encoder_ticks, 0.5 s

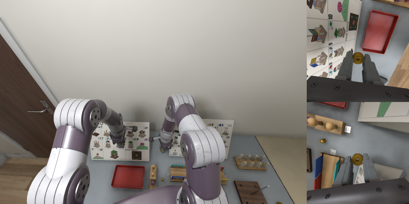R joints 6 34 47 87 23 14 58, 398 -209 924, -2 10 -99, 100 6 -1, 25. L joints -21 44 4 102 1 30 91, 451 30 1037, -1 0 -100, -94 35 1, 25. Torso joints 861. Base. Head -17 43. Camera 23 -34 1742, 70 -21 -69, -29 -96 0
2120,2433,2588,3034,2307,2213,2708,25,1804,2551,2094,3203,2054,2395,3080,25,861,0,0,2048,1853,2539

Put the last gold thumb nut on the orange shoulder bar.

2120,2433,2587,3035,2306,2213,2709,16,1804,2551,2094,3203,2054,2396,3081,17,861,-12,113,2049,1854,2539
